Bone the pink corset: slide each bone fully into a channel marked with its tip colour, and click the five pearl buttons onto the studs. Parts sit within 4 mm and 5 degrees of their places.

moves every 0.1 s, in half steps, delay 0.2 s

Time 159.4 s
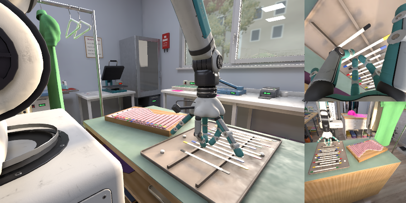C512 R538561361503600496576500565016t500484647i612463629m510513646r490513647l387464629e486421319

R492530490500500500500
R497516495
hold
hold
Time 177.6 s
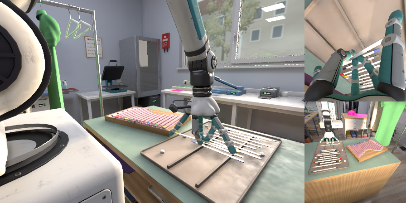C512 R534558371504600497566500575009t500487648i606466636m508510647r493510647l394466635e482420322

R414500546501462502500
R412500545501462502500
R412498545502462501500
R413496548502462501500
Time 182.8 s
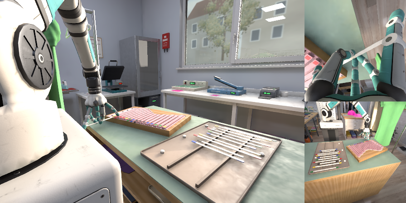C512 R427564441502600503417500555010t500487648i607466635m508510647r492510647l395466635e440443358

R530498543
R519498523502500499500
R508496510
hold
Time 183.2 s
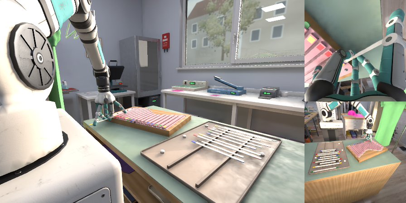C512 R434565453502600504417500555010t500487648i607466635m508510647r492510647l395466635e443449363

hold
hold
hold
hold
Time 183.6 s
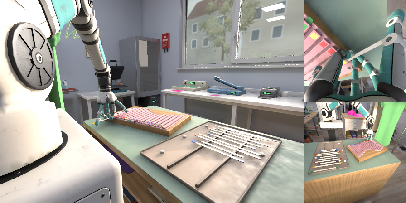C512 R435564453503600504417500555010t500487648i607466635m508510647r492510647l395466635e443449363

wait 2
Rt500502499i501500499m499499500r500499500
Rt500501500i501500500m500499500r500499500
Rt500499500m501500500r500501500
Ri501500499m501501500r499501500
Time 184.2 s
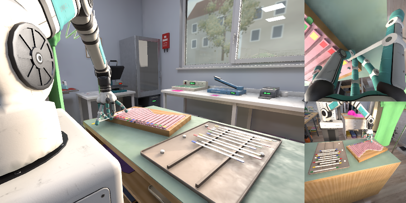C512 R435564453503600504417500555011t500487648i606466635m508511648r492511647l395466635e443449363

Rt500499499i500499500m501501499
Rt500498500i498500502m501502500r499501500
Rt500497500i499500501m502503500r498503500
Rt500497500i501500499r499502500l498499499
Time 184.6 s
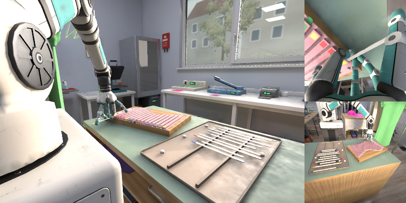C512 R435564453503600504417500555013t500486647i607465635m509512647r491512647l395466635e443449363

Ri504499496m501501499l495499497
Rt500500499i505499496l495499496
R495490488i507498494l496499496
R485480471l497499497
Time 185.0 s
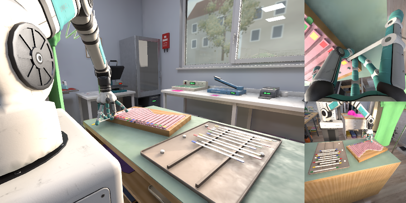C512 R435564453503600504417500555018t500483647i606466635m510514647r490514647l391465632e443449363

R470478447i504498496
R458486423l498499499
R453494409500502500500
R452498405
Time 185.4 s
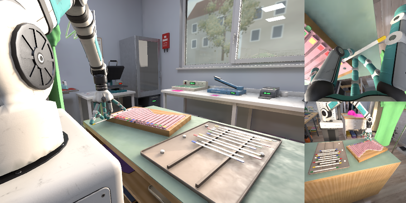C512 R429561443503600505417500555018t500484647i612464630m510514646r490514647l387464629e441441357

R455500412
R460500423
R472506447
R488518474
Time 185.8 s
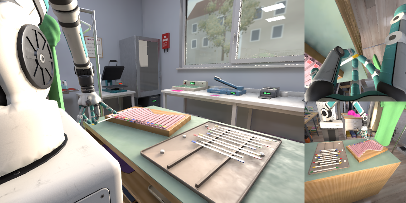C512 R420562425503600505417500556018t500483647i612463630m510514646r490514647l387463629e437432347

R504522501
R520512526
R535500546
R546496563
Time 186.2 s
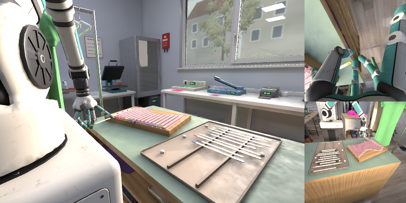C512 R420565425503600505417500556018t500483647i612463630m510514646r490514647l387463629e436433349

R551496573r500499500
R555498576
R550498569
R543496559
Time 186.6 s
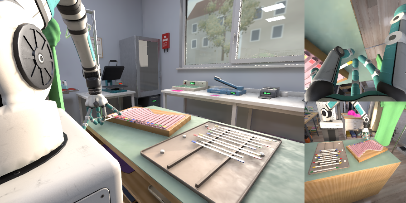C512 R430565440503600504417500556017t500483647i612463630m510514646r491513647l387463629e441441356

R532496543
R521498530
R512498516
R505496505
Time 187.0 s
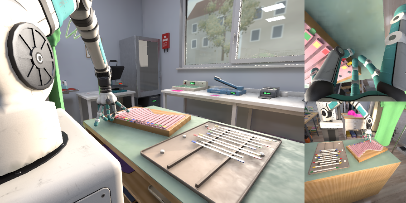C512 R437565450503600504417500556017t500483647i612463630m510514646r491513647l387463629e444447362

R502496499
Rr497500500
R501498498r496500500
R497488495
R493468488r495501501
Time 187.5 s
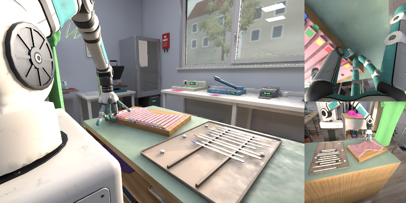C512 R438565451503600504417500556016t500484647i612463630m510514646r493513646l387463629e445448362

R506454477500508500500r497501501
R536454466500518500500r500500501
R564470459500528500500r501500500
R580486455500534500500
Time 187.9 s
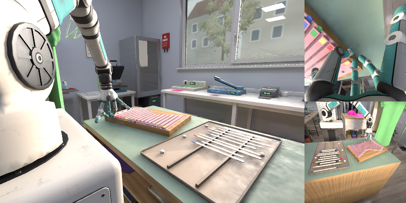C512 R439558448503600505420500559018t500484647i612463630m510514646r489513647l387463629e446441357

R585496452498538499500r501500500
R587498452498538499500r501500500
R587498450500538500500
R587498450500538500500
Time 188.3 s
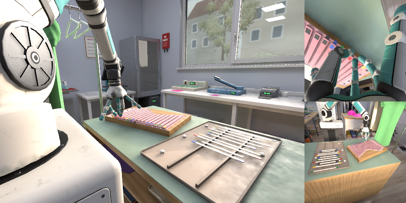C512 R456556439504600503437500578018t500484647i612463630m510514646r490513647l387463629e453435352

R587496450500538500500
R587496450500538500500
R585498450498538499500
R585498450499538498500
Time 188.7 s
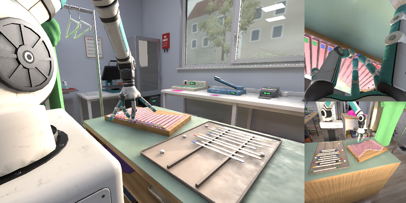C512 R475556429504600503461499592017t500484647i612463630m510514646r490513647l387463629e461430347

R585498450499536498500
R585498450500536500500
R587498452500538500500
R587498452500538500500
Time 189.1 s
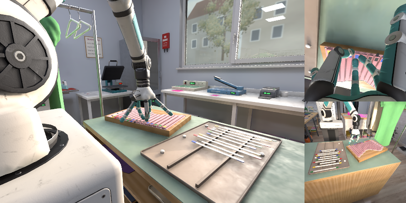C512 R493556419505600501488500599017t500484647i612463630m510514646r490513647l387463629e469428342

R587496450501538498500
R585498450501538498500
R585498450498538499500
R587498450498538499500
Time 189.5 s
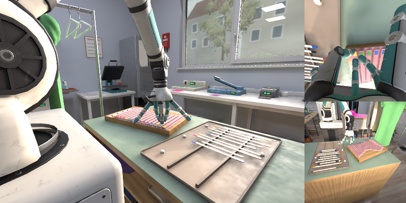C512 R512556409505600500516500599017t500484647i612463630m510514646r490513647l387463629e476427338

R587498452501538498500
R585498450501538498500
R585496450500538500500
R587498450500538500500
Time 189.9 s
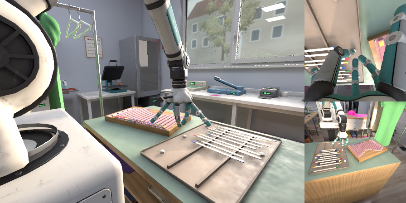C512 R530556399504600498543500590017t500484647i612463630m510514646r490513647l387463629e484428334

R585498452498536499500
R582498455499534498500
R568498460501530498500
R549498471501524498500
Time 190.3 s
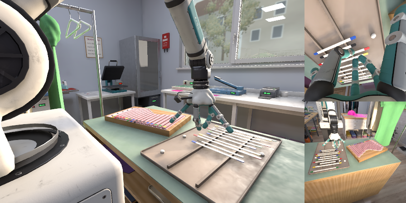C512 R549556389503600496566501575017t500484647i612463630m510514646r490513647l387463629e493431331

R527498482500514500500
R513498489
R506498493
hold
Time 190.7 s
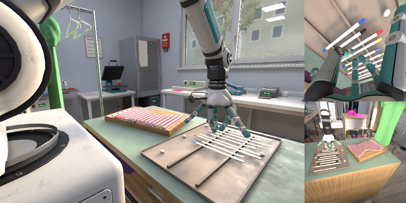C512 R558556384503600496576500565017t500484647i612463630m510514646r490513647l387463629e496432330

hold
hold
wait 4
R489508480
R477520463
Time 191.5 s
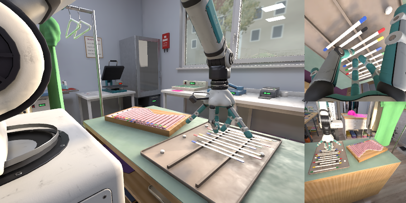C512 R558556384503600496576500565017t500484647i612463630m510514646r490513647l387463629e496432330

R465532445
R460540438500502500500
R470542449
R483540469
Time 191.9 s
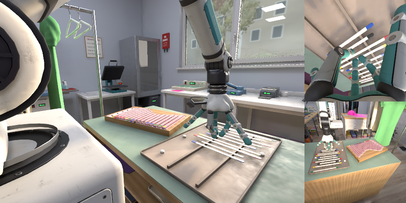C512 R553561376503600496576500565017t500484647i612463630m510514646r490513647l387463629e495429327

R489530485
R490516489
R493504494
R497500495
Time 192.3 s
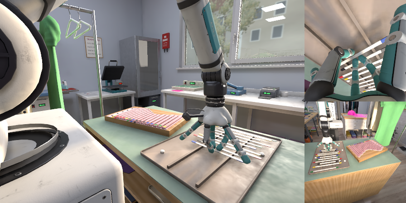C512 R549569370503600496577500564017t500484647i612463630m510514646r490513647l387463629e496430327

hold
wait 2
Rt500504500m498498500r502497500
Rt500505500m497496500r503496500
Rt500505500r503496500
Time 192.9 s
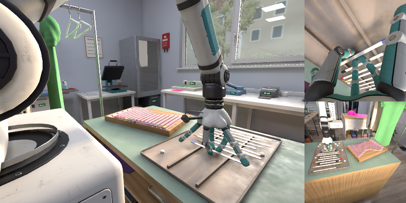C512 R549569369503600496577500564017t500484647i612463630m510514646r491513647l387463629e496430327

Rt500505500m497496500r503495500
Rt500502499m499499499r501498499
Rt500503498i499500501m499498499r501498498l502501501
Ri498501502m499498498l503501502
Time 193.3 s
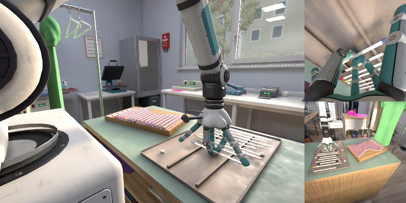C512 R549569369503600496577500564010t500488648i612463630m508511647r493510648l387463629e496430327

Rl504501503
Ri498501502l503501503
hold
R499486498l503501503
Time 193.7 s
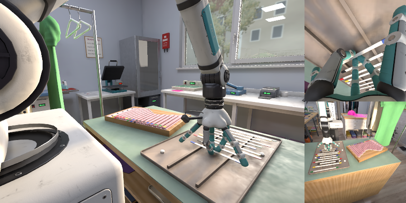C512 R549569369503600496577500564010t500488647i610464632m508511647r493511647l391464632e496430327

R498462499
R489446503501492498500
R475444510500482500500
R461460517500472500500
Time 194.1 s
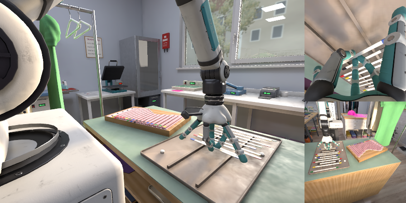C512 R548563370504600496575500566010t500488647i609464632m508511647r493511647l394465635e493427325

R451482520500466500500
R447496521500462500500
R447496521499462502500
R446496523501462502500
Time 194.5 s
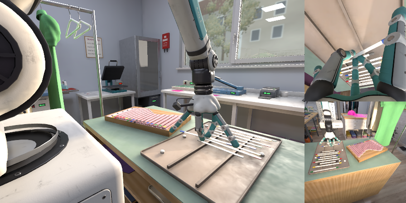C512 R538558374505600497558500582010t500488647i609464632m508511647r493511647l394465635e486423324

R446496523501462502500
R447498521502462501500
R447498521500462500500
R447498521499464502500
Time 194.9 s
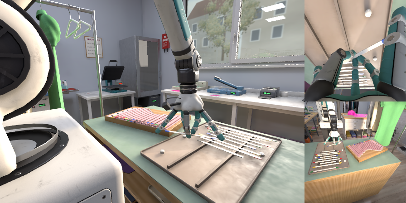C512 R527558380505600498533500595010t500488647i609464632m508511647r493511647l394465635e481421325

R446498523501464502500
R447498521502462501500
R447498521500462500500
R447498521499462502500
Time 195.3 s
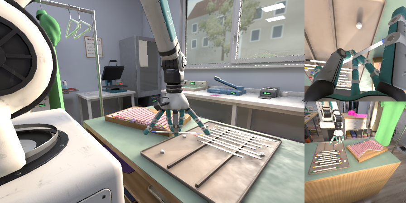C512 R515558385505600500505500600010t500488647i609464632m508511647r493511647l394465635e476420326

R447498521499462502500
R447498521502462501500
R446498523502462501500
R446498523499464502500
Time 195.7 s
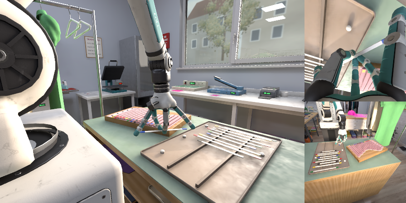C512 R504558390504600501477500597010t500488647i609464632m508511647r493511647l394465635e471419328

R446498523499464502500
R447498521501462502500t500503498m500499499
R447498521502462501500
R447498521500462500500
